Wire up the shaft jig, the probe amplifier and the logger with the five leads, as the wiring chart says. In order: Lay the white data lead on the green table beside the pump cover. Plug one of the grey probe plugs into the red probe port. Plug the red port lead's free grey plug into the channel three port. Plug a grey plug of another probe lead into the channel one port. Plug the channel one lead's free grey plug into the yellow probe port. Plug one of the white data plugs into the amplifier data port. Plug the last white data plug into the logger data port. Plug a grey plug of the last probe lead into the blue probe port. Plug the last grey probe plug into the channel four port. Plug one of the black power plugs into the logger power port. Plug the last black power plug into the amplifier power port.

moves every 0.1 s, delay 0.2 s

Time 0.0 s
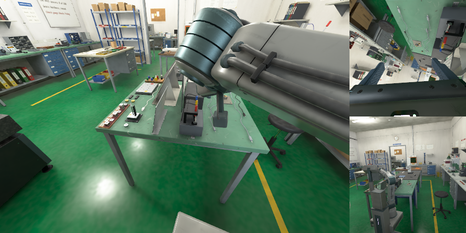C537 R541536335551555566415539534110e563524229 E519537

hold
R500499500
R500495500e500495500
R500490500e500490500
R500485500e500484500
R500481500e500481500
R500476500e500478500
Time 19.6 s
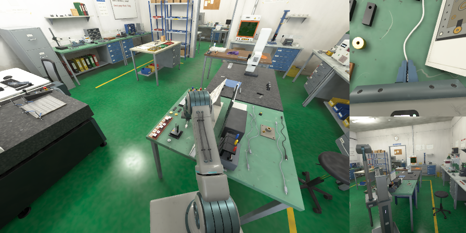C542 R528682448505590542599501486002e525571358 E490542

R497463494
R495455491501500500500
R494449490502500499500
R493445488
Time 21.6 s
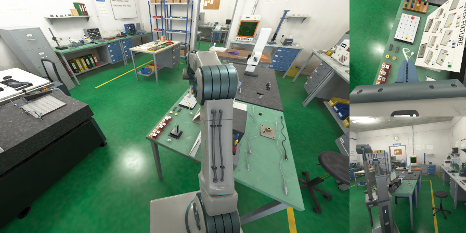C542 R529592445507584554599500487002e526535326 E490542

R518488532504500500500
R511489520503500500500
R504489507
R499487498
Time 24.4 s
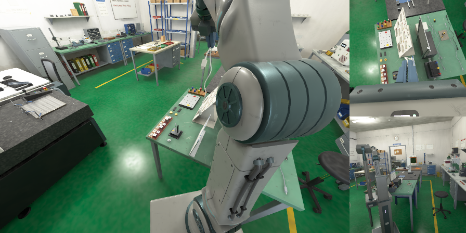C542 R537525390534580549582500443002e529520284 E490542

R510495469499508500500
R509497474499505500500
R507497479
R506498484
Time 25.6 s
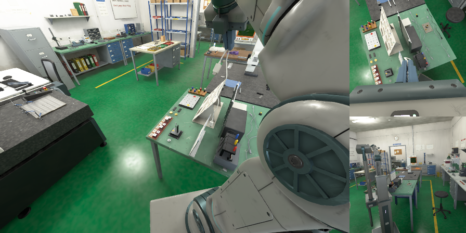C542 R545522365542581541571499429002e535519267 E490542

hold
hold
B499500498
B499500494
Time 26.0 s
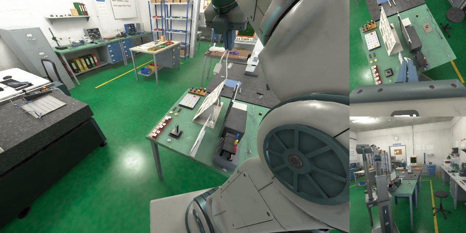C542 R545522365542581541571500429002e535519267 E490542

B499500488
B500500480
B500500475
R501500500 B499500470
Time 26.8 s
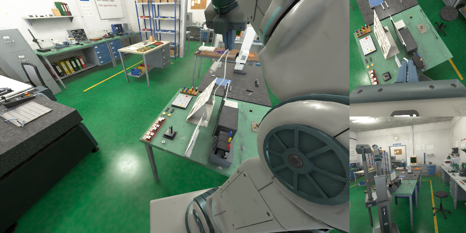C542 R545522365542581541571499429002e535519267 E490542

B498500446
B497500442
R501500499501501500500 B497500436
R501500500 B498500431
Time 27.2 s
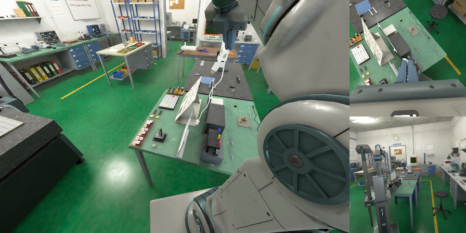C542 R546522365542581541571499429002e535519267 E490542

B498500427
B497500424
B496500421
B497500417
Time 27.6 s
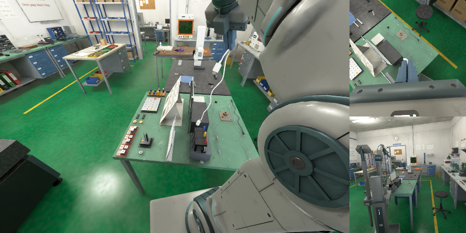C542 R546522365542581541570500428002e535519267 E490542

B497500414
B497500412
R501500500 B496500411
B496500408
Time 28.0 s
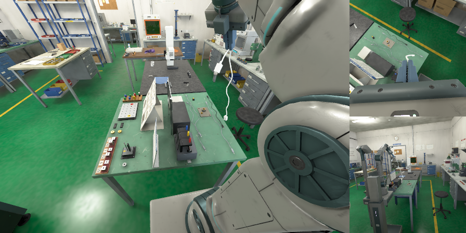C542 R546522365542581541570500428002e535519267 E490542

B496500406
B497500404
B497500404
B497500404
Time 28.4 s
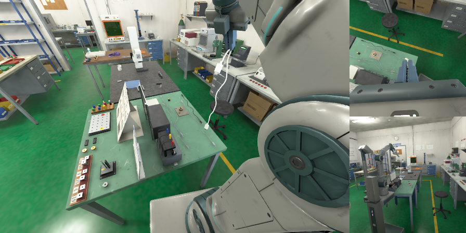C542 R546522365542581541570500428002e535519267 E490542

B496500405
B496499404
B496499405
B496499405
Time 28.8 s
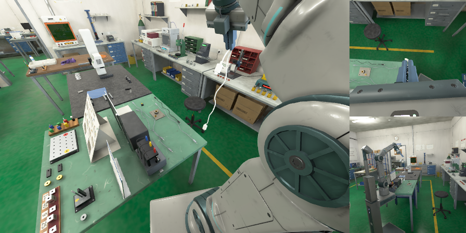C542 R546522365542581541570500428002e536519267 E490542

B496499407
B497499408
B497499410
B497499413
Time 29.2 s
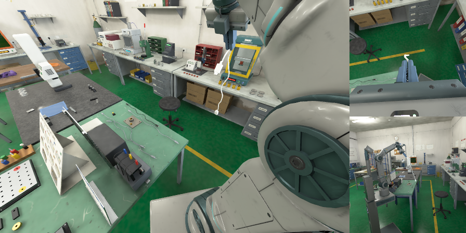C542 R546522365542581541570500428002e535519267 E490542

B496499416
B496499418
B497499421
B497499425
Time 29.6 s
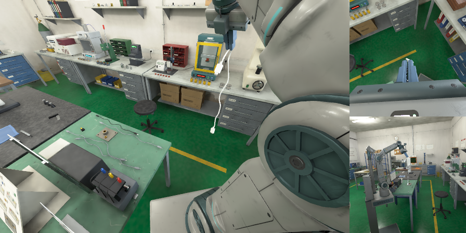C542 R546522365542581541570500428002e536519267 E490542

B497499430
R499500500 B497499434
B497499437
B497499442
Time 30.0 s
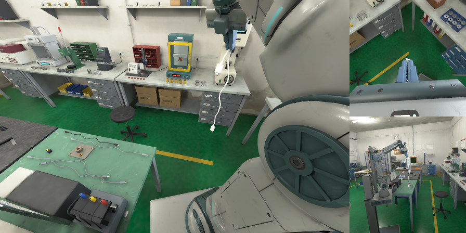C542 R546522365542581541570500429002e535519267 E490542

B497498448
B498498452
B498498458
B498498463
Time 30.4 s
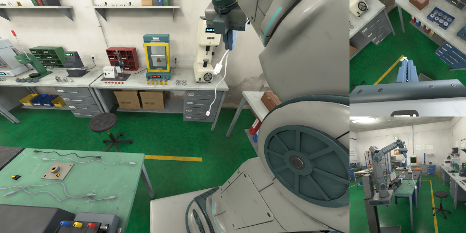C542 R546522365542581541570500428002e535519267 E490542

B498498469
B498498473
R499500500 B498498479
B498498485
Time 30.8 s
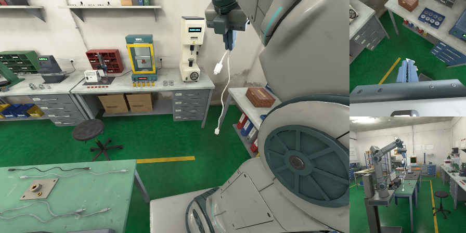C542 R546522365542581541570500429002e535519267 E490542

R499500500500499500500 B499498491
hold
hold
hold
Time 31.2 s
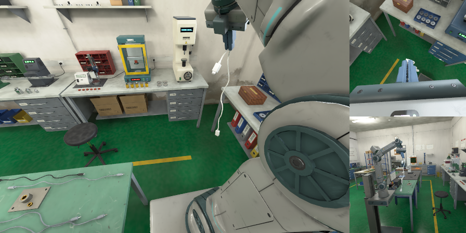C542 R545522365542581541570500429002e535519267 E490542

hold
B500500500
hold
B502500499
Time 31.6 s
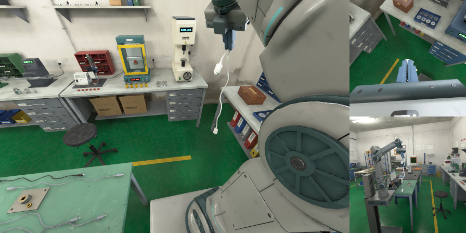C542 R545522365542581542571500429002e535519267 E490542

B511500497
B526500495
B541500495
B553500498
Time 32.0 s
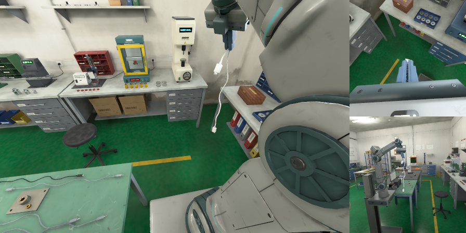C542 R545521365542581542571500429002e535519268 E490542

B561501495
B565501493
B563501492
B557501490
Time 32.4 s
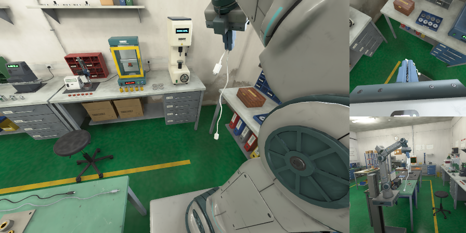C542 R545522365542581542571500429002e535519267 E490542

B547501492
B534501494
B518501496
hold
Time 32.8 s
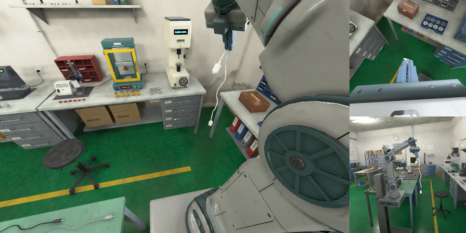C542 R545522365542581541570500429002e535519267 E490542

B500501498
B501501497
B503501497
B505501497
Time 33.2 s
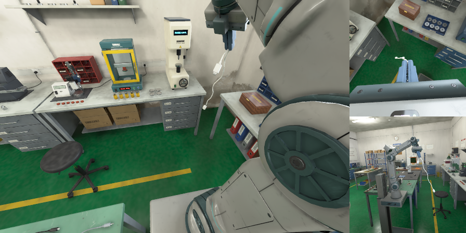C542 R545522365542581541570500429002e535519267 E490542

B506501497
B507501497
B507501498
B508501498
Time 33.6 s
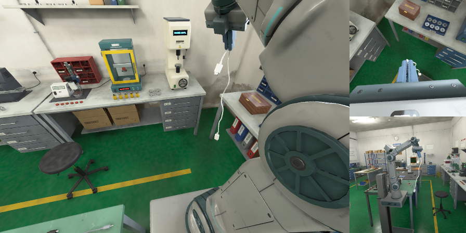C542 R545522365542581542571500429002e535519267 E490542

B509501498
B510501497
B510501497
B511501496
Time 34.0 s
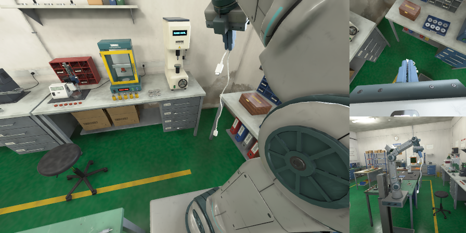C542 R545522365542581542571500429002e535519268 E490542

B511501496
B511501496
B511501497
B512501497
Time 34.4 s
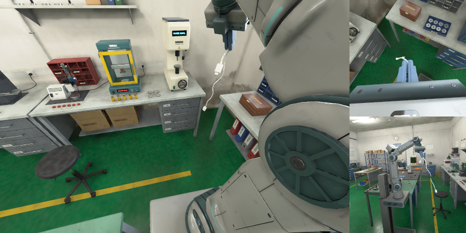C542 R545522365542581542571500429002e535519268 E490542

B512501497
B512501496
B511501496
B510501496
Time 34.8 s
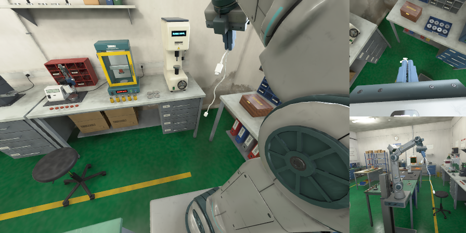C542 R545522365542581542571500429002e535519267 E490542

B510501497
B510501497
B509501497
B508501497
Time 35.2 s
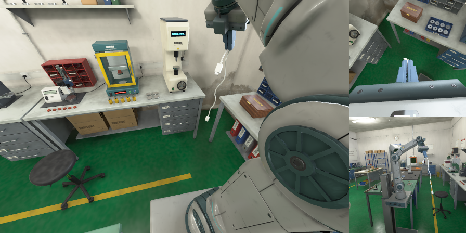C542 R545522365542581542571500429002e535519267 E490542

B507501497
B507501498
B505501498
B504501499
